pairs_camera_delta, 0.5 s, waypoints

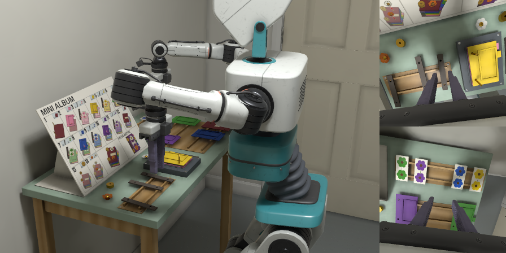R -123 -69 2004, 0 93 36, 40 -33 86, 52. L -107 132 1567, 0 93 36, 46 -32 83, 30. Base. Camera 728, 0 -93 -36

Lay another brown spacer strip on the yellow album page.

R: position x=-22 y=-29 z=+121 rotation rx=+0.4 ry=-0.1 rz=+0.2 | L: position x=+0 y=+0 z=+0 | base forward=+0 left=+0 turn_left=+0.0
